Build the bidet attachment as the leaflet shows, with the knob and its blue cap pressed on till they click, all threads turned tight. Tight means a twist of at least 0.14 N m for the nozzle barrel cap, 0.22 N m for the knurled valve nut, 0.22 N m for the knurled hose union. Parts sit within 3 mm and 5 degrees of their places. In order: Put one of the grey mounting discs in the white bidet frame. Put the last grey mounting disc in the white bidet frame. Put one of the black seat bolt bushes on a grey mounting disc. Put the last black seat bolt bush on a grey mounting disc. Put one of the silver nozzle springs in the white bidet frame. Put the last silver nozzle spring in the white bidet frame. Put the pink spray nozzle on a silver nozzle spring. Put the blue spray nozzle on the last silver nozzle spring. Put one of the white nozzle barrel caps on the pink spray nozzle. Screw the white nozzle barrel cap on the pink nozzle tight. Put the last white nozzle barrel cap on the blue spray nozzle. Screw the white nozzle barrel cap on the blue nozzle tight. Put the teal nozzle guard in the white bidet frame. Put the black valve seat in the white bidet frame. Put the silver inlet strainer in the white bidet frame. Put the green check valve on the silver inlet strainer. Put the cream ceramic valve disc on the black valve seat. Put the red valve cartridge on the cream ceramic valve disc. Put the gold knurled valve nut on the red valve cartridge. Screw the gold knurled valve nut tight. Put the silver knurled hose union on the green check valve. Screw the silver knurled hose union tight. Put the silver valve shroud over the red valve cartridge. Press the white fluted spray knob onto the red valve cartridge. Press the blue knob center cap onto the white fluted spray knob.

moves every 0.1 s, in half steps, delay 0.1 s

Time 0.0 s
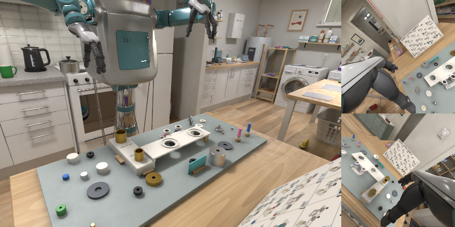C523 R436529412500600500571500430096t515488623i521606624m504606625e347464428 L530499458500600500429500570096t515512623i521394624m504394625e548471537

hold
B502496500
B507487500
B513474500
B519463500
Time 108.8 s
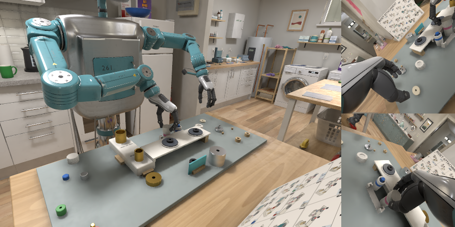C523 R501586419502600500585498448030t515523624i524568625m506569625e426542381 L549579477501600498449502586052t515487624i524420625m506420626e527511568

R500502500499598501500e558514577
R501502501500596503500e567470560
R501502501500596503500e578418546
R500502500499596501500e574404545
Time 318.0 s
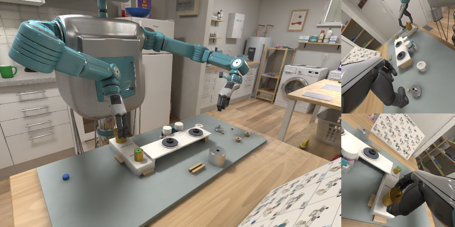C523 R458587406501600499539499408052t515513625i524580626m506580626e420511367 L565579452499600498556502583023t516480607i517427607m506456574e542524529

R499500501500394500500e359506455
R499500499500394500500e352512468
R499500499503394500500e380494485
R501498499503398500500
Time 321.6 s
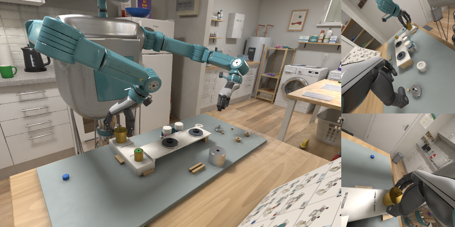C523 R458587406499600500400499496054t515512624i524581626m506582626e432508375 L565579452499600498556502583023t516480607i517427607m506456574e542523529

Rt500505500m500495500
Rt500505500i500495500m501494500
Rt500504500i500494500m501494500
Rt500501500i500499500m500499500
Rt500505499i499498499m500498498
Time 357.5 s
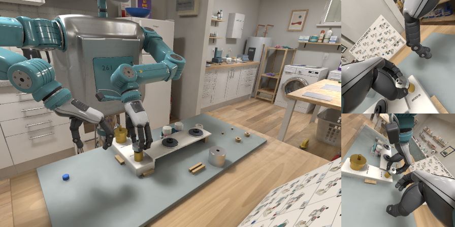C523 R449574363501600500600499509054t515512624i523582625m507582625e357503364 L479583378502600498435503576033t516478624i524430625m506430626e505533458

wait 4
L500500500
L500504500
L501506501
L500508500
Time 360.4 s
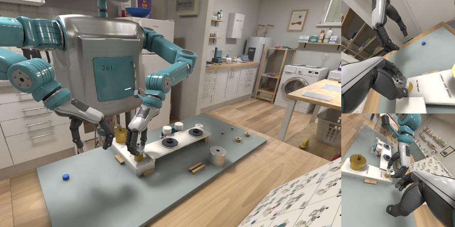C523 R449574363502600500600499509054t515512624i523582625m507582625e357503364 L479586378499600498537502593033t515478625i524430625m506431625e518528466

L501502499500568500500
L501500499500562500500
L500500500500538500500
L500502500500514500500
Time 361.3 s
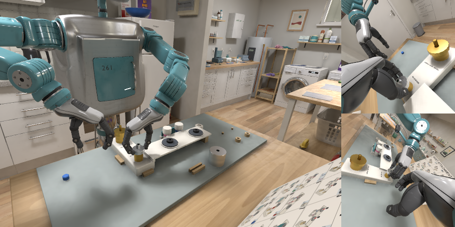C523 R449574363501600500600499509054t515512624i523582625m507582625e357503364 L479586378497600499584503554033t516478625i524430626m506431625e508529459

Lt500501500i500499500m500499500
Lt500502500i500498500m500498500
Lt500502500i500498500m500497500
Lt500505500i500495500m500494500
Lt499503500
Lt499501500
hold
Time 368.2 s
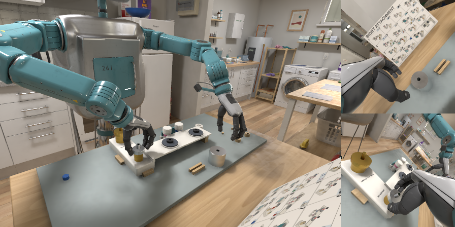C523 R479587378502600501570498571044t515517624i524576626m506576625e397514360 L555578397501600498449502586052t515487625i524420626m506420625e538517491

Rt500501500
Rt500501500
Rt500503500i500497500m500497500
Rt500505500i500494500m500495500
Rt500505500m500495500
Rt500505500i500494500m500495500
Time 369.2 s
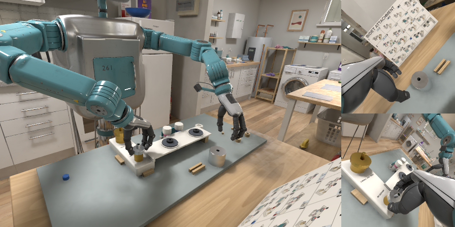C523 R479587379502600501570498571036t515519625i524570626m506570626e397514360 L555578397501600498449502586052t515487625i524420626m506420625e538517491

R499502499500502500500t501513498i499495499m500496499
R500500500500514500500m500495499
R500500500500528500500i499493498m500494498
R500500500500544500500t501511498
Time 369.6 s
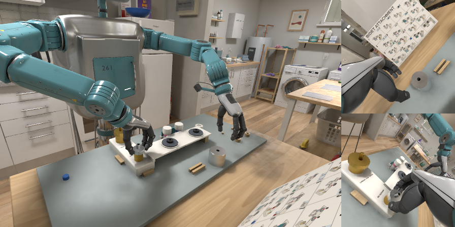C523 R479587378502600501573498568033t515522624i524570626m506570626e396514360 L555578397501600498449502586052t515487625i524420626m506420625e538517491

R500500500500556500500e492452497
R500500500500556500500i499494499
R500500500500548500500
R500500500501540501500e508468503 L500502500
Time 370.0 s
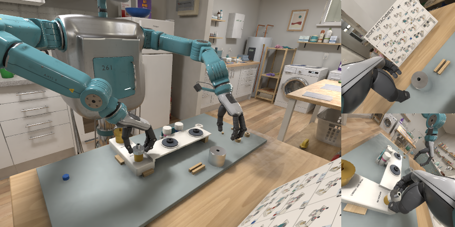C523 R479587378502600500594498533033t515522624i524569625m506570625e394504359 L555578397501600498449502586052t515487625i524420626m506420625e538517491

R499500501501538501500
R499500501501540499500
R499502501500552500500e479544495
R500502500500572500500
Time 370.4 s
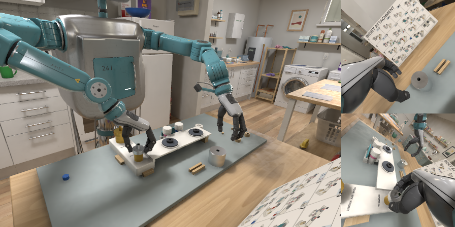C523 R479587378502600500600498508033t514522624i524569625m506570625e394503359 L555578397501600498449502586052t515487625i524420626m506420625e538517491

R501502499500588500500t504511498
R501500499500594500500e535544508
R500500500499594499500
R500500500499594499500e568530518
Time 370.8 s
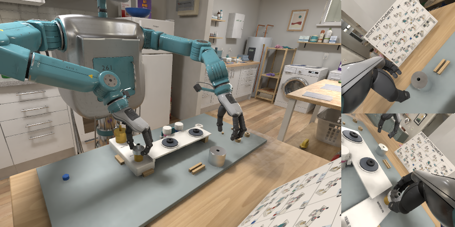C523 R479587378502600499582498443033t515522624i524569625m506570625e395513359 L555578397501600498449502586052t515487625i524420626m506420625e538517491

R500500500500594500500
R503500500499594501500
R501500501500594503500e579530535
R500500500500594503500
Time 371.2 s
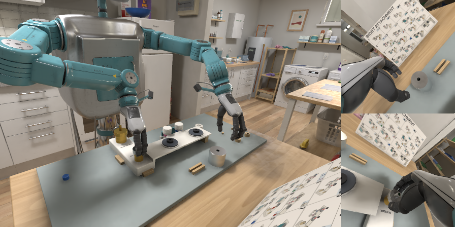C523 R479587378501600498527498404033t515521624i524569625m506570625e410520364 L555578397501600498449502586052t515487625i524420626m506420625e538517491

R500500500500588503500e569506536
R499502501500574503500e560478531
R499500501499550501500e544474522
R499500501500524500500
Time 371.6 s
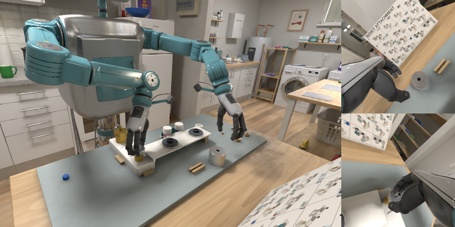C523 R479587378500600498469498405033t515521624i524569625m506570625e424521371 L555578397501600498449502586052t515487625i524420626m506420625e538517491

R500500500501508501500
hold
hold
hold
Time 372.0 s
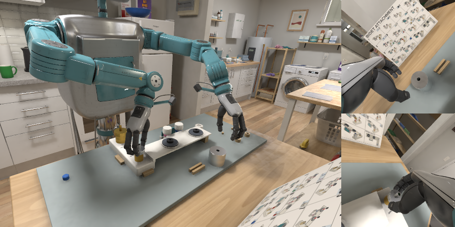C523 R479587378499600498463498407033t515521624i524569625m506570625e426520372 L555578397501600498449502586052t515487625i524420626m506420625e538517491

Re496518501
Re491530503
Rt502506499i499497499m500497499e491528503
Rt500501500i500499500m500499500
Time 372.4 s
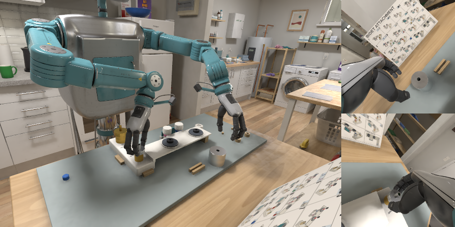C523 R479587378499600498463498407033t515521624i524569625m506570625e425523373 L555578397501600498449502586052t515487625i524420626m506420625e538517491

R500500500500498500500t500499500i500501500m500501500e497512500
R500500500500496500500t500498500i500502500m500502500
R500500500500486500500t500498500i500502500m500502500
R500500500500466500500t500497500i500503500m500503500
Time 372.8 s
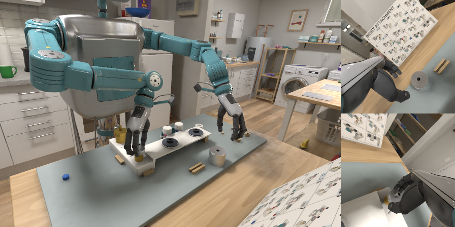C523 R479587378499600498466498406037t515519624i524571626m506572625e424526373 L555578397501600498449502586052t515487625i524420626m506420625e538517491

R500500500500440500500t500496500i500504500m500504500
R500500500500416500500t500498500i500505500e445472464
R500500500500400500500i500503500
R499500501500396500500t500501500m500501500e420462461
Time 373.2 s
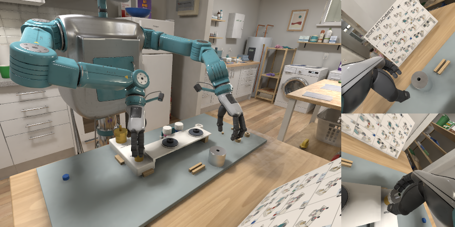C523 R479587378500600498516498401044t515516624i524576626m506576625e417522368 L555578397501600498449502586052t515487625i524420626m506420625e538517491

R499500501501394499500
R500500500501394499500e410466470
R499500499501394499500
R499500499501394501500e444458488
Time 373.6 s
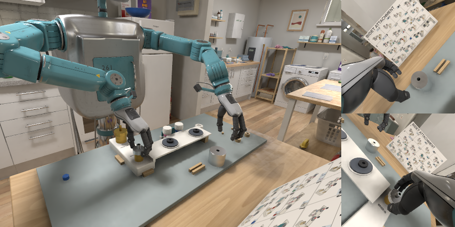C523 R479587378501600498582498442044t515517624i524576626m506576625e400515360 L555579397501600498449502586052t515487625i524420626m506420625e538517491

R499500499503408500500
R501498499503438497500
R503498497501462499500e510464502
R501500499500468500500
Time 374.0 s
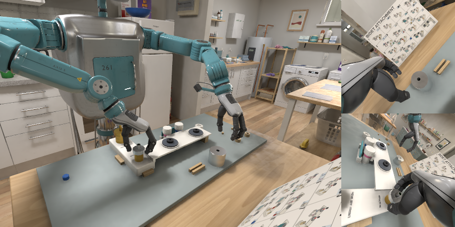C523 R479587379502600500600498498044t515517624i524576626m506576625e392507359 L555578397501600498449502586052t515487625i524420626m506420625e538517491

R501500499500470500500
R501500499501470501500e527460507
R500498497500470500500
R501500499500466500500
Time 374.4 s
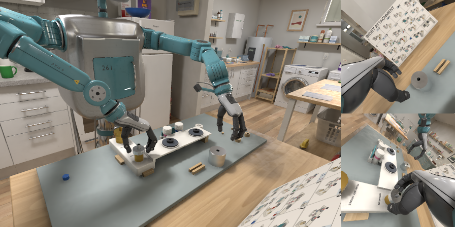C523 R479587378502600500598498518044t515517624i524576626m506576625e397498360 L555578397501600498449502586052t515487625i524420626m506420625e538517490

R501500501500460500500
R499500501500456500500e473580493
R499500499500454500500
R499502499500452500500e503562503
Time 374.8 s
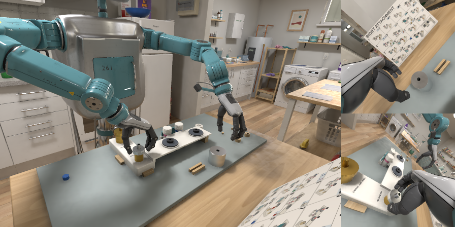C523 R479587378502600500589498545044t515517624i524576626m506576625e394507359 L555578397501600498449502586052t515487625i524420626m506420625e538517491

R501500501500432500500
R500502500500408500500
R500500500500396500500
R501500501500392500500e606512537
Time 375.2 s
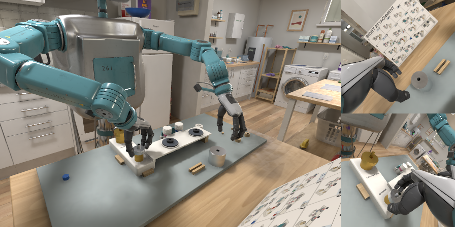C523 R479587378501600502547498588044t515517624i524576626m506576625e400519361 L555578397501600498449502586052t515487625i524420626m506420625e538517491

R501500501500392500500
R503500500499394501500
R500502500496394501500e605492562
R501500499496392501500
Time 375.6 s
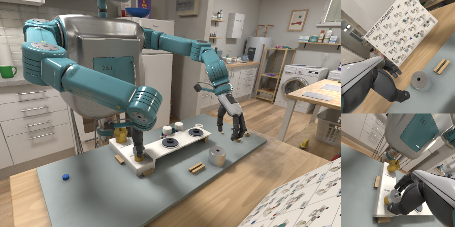C523 R479587379500600504470496595044t515517624i524576626m506576625e423521370 L555578397501600498449502586052t515487625i524420626m506420625e538517491

R500498497496392501500
R500498497497396500500e550486546
R501498496497416500500
R500498497496440501500
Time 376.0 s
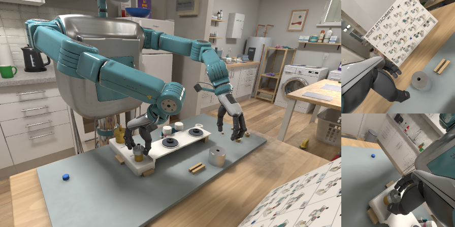C523 R479587379499600503412497547044t515517624i524576626m506576625e438519382 L555578397501600498449502586052t515487625i524420626m506420625e538517491

R501500499496468501500
R500500497497490500500
hold
hold
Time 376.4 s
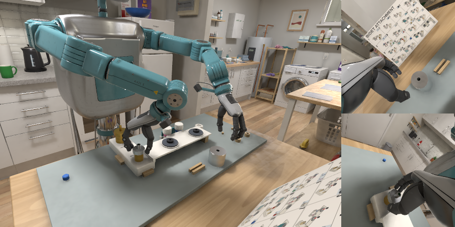C523 R479587378498600501404497529044t515517624i524576626m506576625e440518384 L555578397501600498449502586052t515487625i524420626m506420625e538517491

Rt500503500i500497500m500498500
Rt500506500i500494500m500495500
Rm500495500
Rt501500500i500494500m500495500
Ri500494500m500495500
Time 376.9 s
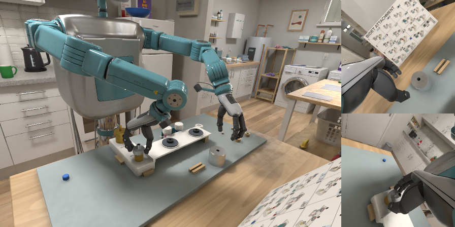C523 R479587378498600501404498529037t515520625i524571626m506572625e440518384 L555578397501600498449502586052t515487625i524420626m506420625e538517491

Rt500501500i500499500m500499500
Rt500507499i500499499m500499499
Rt500511498i499497499m500498499
Rt501513498i499495499m500496499
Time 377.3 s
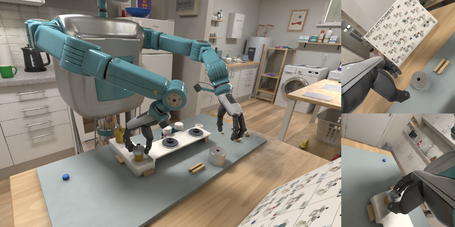C523 R479587378498600501404497529036t515519625i524569626m506570626e440518384 L555578397501600498449502586052t515487625i524420626m506420625e538517491

R500500500500512500500t501511498m500495499
R500500500500528500500t501511498i499494499
R500500500500548500500
R500500500500568500500
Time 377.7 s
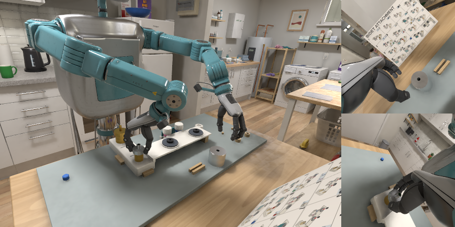C523 R479587378498600501406498535033t515522624i524569626m507570625e440519384 L555578397501600498449502586052t515487625i524420626m506420625e538517491

R500500500500584500500m500494498e465504467
R500500500501596499500
R500500500501600499500
R500500500500600500500e410496439
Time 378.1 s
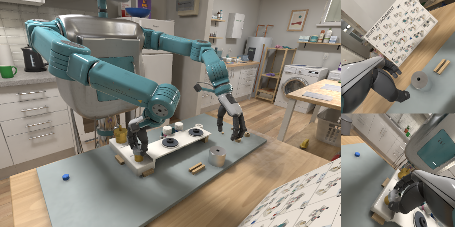C523 R479587378499600502446498584033t515522624i524569626m507570625e432520377 L555578397501600498449502586052t515487625i524420626m506420625e538517491

R500500500500600500500
R500500500501600499500e398490449
R501500499500600497500
R501500499499600499500
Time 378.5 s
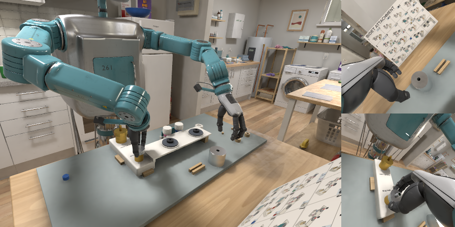C523 R479587378500600502518498598033t515522624i524569626m507570625e412519365 L555578397501600498449502586052t515487625i524420626m506420625e538517491

R501500499500596497500e418474476
R500500497500590497500
R499500499501576499500
R500500500500558500500e487454496
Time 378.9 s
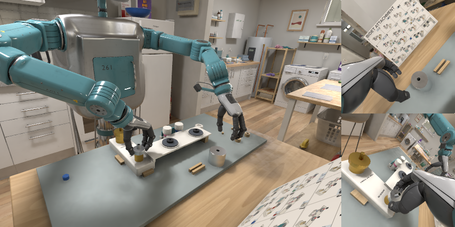C523 R479587378501600501578498562033t515522624i524569626m507570625e395513360 L555578397501600498449502586052t515487625i524420626m506420625e538517491

R501500499499546499500
R500500500499542499500
R499500501500542500500e497484500
R499502501501548501500e477534497
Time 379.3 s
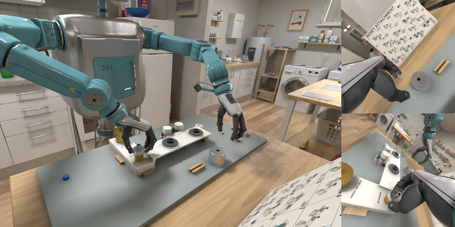C523 R479587378502600500596498528033t515522624i524569626m507570625e394504359 L555578397501600498449502586052t515487625i524420626m506420625e538517491

R500502500501558501500e466568497
R499500499500562500500
R499500499499572499500
R501500499499588499500
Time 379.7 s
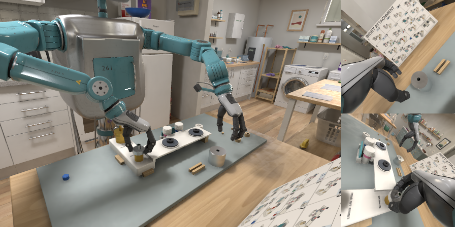C523 R479587379502600500599498489033t514522624i524569626m507570625e390513359 L555578397501600498449502586052t515487625i524420626m506420625e538517491

R501500499500600500500
R501500499500602500500e570536518
R500500500499602501500
R500500500499602501500e589522531
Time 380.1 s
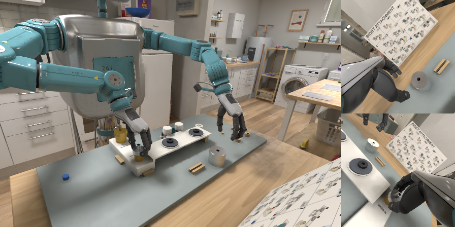C523 R479587378502600499569498427033t515521624i524569626m507570625e399523361 L555578397501600498449502586052t515487625i524420626m506420625e538517491

R500500500499600501500
R500500500499600501500e584516541
R499500501500592503500e576492535
R499500501500574503500e563472528
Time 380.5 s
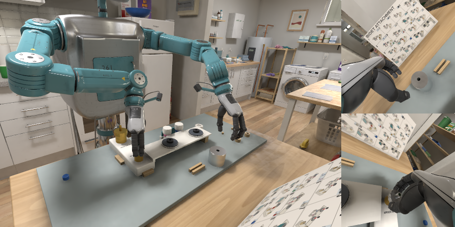C523 R479587378501600498500498400033t514521624i524568626m507570625e416528369 L555578397501600498449502586052t515487625i524420626m506420625e538517491

R499500501500548503500e541476519
hold
R499500501500504500500
hold
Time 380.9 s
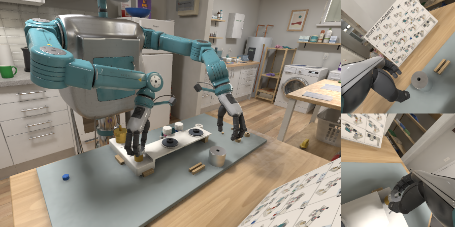C523 R479587378499600498464498407033t514521624i524569626m507570625e425524373 L555578397501600498449502586052t515487625i524420626m506420625e538517491

hold
R501500501
Re497518503
Re493530504
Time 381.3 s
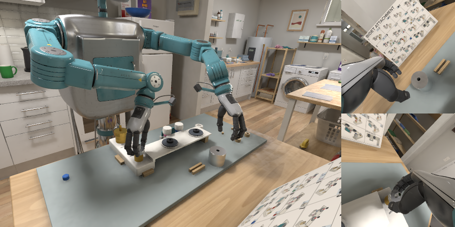C523 R479587378499600498463497407033t515521624i524569626m507570625e425524373 L555578397501600498449502586052t515487625i524420626m506420625e538517491

Rt501506499i500497499m500497499e493528504
Rt500499500i500499500m500499500
R500500500500498500500i500501500m500501500e496510501
Rt500498500i500502500m500501500
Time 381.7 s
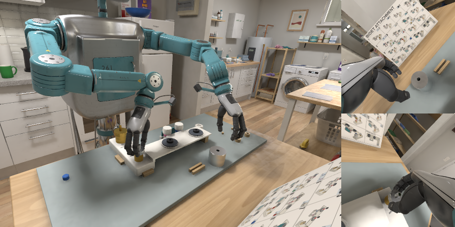C523 R479587378499600498464498407035t514520624i524570626m507571625e424529373 L555578397501600498449502586052t515487625i524420626m506420625e538517491

R500500500500484500500t500498500i500502500m500502500
R500500500500464500500t500497500i500503500m500503500
R500500500500438500500t500496500i500506500m500505500
R500500500500414500500t501499500i500505500m500504500
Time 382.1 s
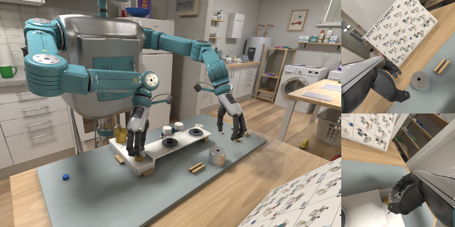C523 R479587378500600498482498402040t514518624i524572626m507573625e422529372 L555578397501600498449502586052t515487625i524420626m506420625e538517491

R500500500500400500500e426464455
R499500501500394500500
R499500501501394499500e413462465
R500500500503394500500
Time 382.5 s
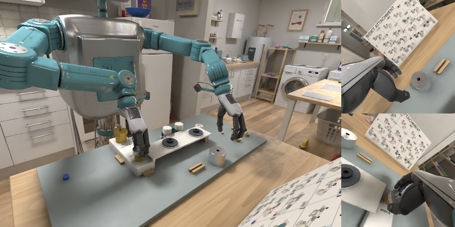C523 R479587378501600497555497416044t515517624i524577626m507577625e407522364 L555578397501600498449502586052t515487625i524420626m506420625e538517491

R499498499501394501500
R499500499501394499500e442454486
R499500499501408499500
R501498499501436499500
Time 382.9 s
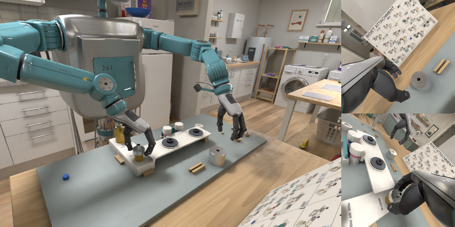C523 R479588379501600499596499471044t515517624i524577626m507577625e392514359 L555578397501600498449502586052t515487625i524420626m506420625e538517491

R501498499501454499500
R501498499503458500500
R500498497501460501500
R501500496500460500500e510490502
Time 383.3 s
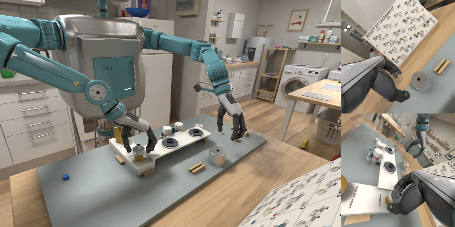C523 R479587379502600500599498513044t515517624i524577626m507577625e393505359 L555578397501600498449502586052t515487625i524420626m506420625e538517491

R501500499499458499500e496534499
R500502500500454500500e487558498
R500500500500452500500
R500500500500450500500
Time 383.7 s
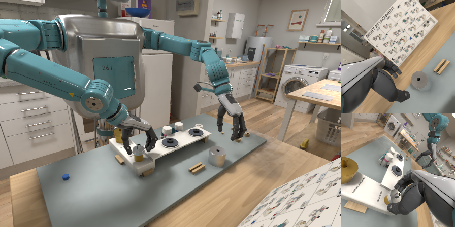C523 R479587378502600500590498543044t515517624i524577626m507577625e393509359 L555578397501600498449502586052t515487625i524420626m506420625e538517491

R500500500500432500500
R499500501500408500500
R500500500500396500500
R501500501500394500500e603516534
